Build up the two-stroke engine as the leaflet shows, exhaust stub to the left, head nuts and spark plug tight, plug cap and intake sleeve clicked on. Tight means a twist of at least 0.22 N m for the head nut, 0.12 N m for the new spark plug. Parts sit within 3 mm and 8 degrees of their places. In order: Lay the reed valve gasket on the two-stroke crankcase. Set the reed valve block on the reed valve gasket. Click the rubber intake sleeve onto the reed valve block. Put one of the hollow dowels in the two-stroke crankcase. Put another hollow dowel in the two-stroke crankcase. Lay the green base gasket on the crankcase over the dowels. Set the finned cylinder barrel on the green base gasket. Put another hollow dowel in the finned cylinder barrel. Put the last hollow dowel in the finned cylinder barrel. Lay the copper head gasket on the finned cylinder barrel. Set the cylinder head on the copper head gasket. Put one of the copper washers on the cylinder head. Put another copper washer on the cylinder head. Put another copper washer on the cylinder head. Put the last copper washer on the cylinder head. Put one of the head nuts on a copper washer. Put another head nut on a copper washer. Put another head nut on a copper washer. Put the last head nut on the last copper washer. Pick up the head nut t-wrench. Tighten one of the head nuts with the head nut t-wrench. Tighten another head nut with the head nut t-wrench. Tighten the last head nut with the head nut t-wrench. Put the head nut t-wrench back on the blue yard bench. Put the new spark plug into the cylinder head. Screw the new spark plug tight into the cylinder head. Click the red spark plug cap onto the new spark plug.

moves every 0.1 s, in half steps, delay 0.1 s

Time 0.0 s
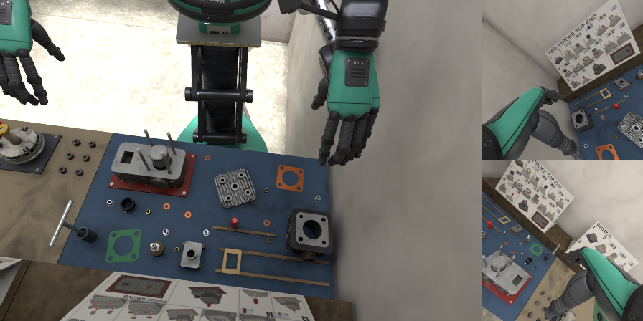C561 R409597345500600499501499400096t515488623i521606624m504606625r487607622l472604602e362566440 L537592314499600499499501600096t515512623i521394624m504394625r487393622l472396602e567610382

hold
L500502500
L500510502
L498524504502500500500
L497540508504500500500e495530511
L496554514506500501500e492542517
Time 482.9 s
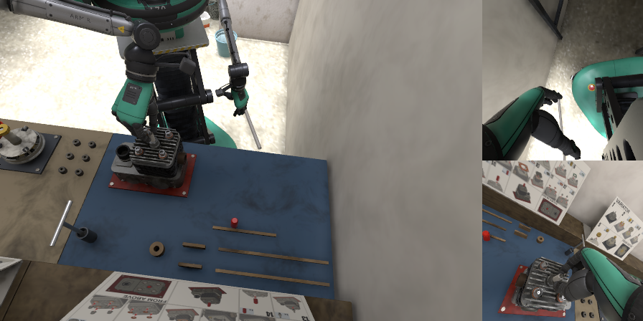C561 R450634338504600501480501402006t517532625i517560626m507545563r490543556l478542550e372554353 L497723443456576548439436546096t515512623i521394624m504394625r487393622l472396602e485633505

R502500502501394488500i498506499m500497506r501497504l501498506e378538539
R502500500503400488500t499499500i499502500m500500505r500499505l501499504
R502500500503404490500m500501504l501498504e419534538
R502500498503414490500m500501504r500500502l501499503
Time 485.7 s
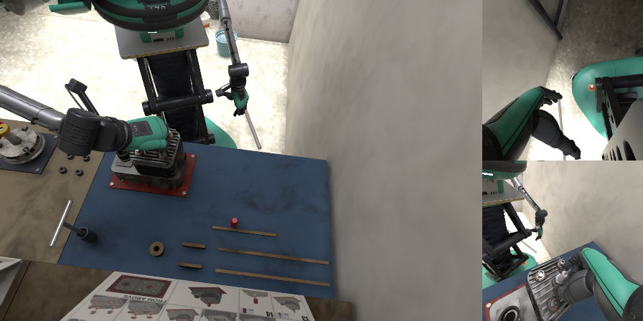C561 R451640337489597522588499548010t515529625i515565626m506544574r490540566l478539559e364583349 L497723443456576548439436546096t515512623i521394624m504394625r487393622l472396602e485633505

Rt500501500i501494500
Rt500511497i501490497r500500499
Rt502527490i504475490m500500497r500500497l501501498
Rt505541480i508463479
Rt506543477i509461477m500500497r500500497l501500497
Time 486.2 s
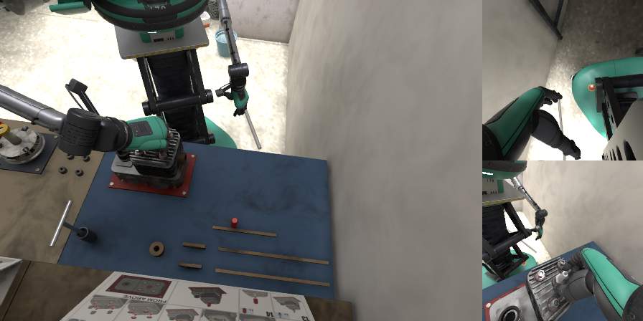C561 R451640337489597522588499548006t515531625i515561626m506544573r490540564l479540558e364583349 L497723443456576548439436546096t515512623i521394624m504394625r487393622l472396602e485633505

R500500500500504500500t506544477i509460476m500500497r500500497l500500498
R500500500500518500500t506543477m500500497l500500498e485492506
R498500500500536500500m500500497r500500497l500500498
R498500500500558502500m500500497l501501498
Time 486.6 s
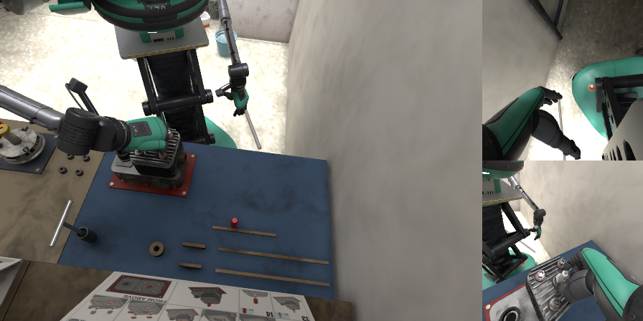C561 R451640337491597523592499540006t515532625i515561626m506544569r490540561l479540555e360582350 L497723443456576548439436546096t515512623i521394624m504394625r487393622l472396602e485633505

R498500502500574502500m500500497r500501497l500501498
R496500501498572500500e445484535
R498500502498562500500m500500497r500501498l500500498
R500500502500552500500
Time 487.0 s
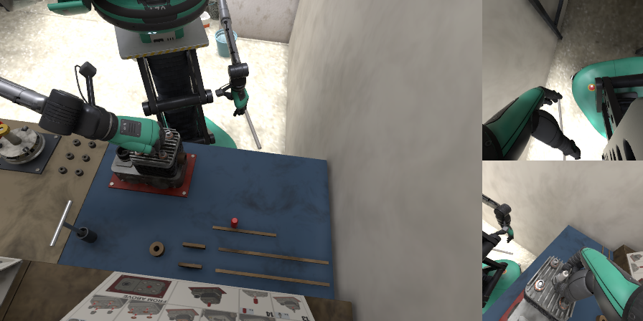C561 R451640337502597524600500492005t513533624i516561626m506544566r490541558l478541553e349579357 L497723443456576548439436546096t515512623i521394624m504394625r487393622l472396602e485633505

R500500500500546498500
R498500498500544500500t512542478m500501498r500501499l500501499e480484518
R498500498500544500500
R500500498500544500500
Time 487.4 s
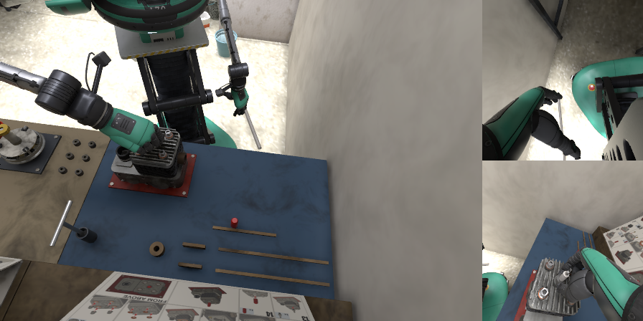C561 R451640337510597522591500459005t509533624i516561626m506545563r490542557l478541551e344577361 L497723443456576548439436546096t515512623i521394624m504394625r487393622l472396602e485633505

R498500498500544500500t515542478r499501499
R498502498500544502500
R498502498500544502500
R496502498500546500500t519541478
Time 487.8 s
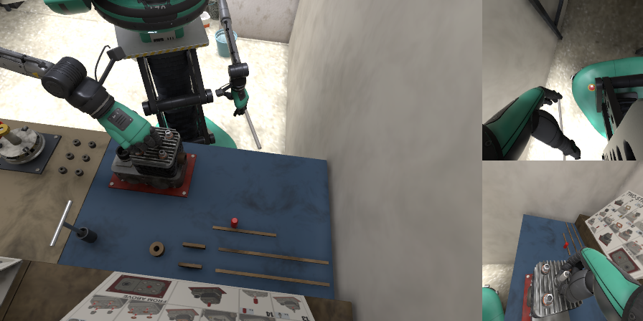C561 R451640338517597518574500433004t507534623i517561626m506546563r490543556l478542551e343576362 L497723443456576548439436546096t515512623i521394624m504394625r487393622l472396602e485633505

R496500498498544500500e504498497
R496500498498534500500
R499500496500522500500t521541478
R497500496500518500500
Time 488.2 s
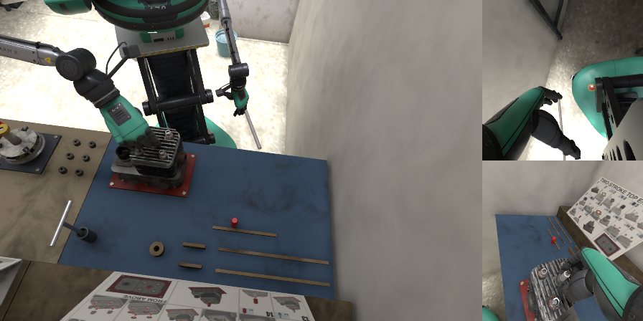C561 R451640338522597513554499416003t505535623i517561626m506546563r490543556l478542551e344576362 L497723443456576548439436546096t515512623i521394624m504394625r487393622l472396602e485633505

R497500496500518502500t524541477
R500500498500498500500
hold
R498500498
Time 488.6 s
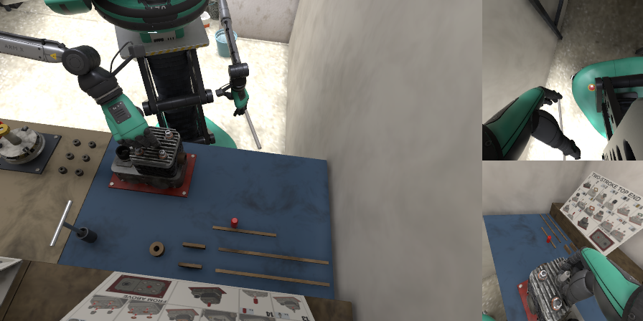C561 R451640338522597513552499414003t505535623i518561626m506546563r490543556l478542551e344576361 L497723443456576548439436546096t515512623i521394624m504394625r487393622l472396602e485633505

hold
hold
R498500498500482500500
R500500498500464500500t518532486i504466482
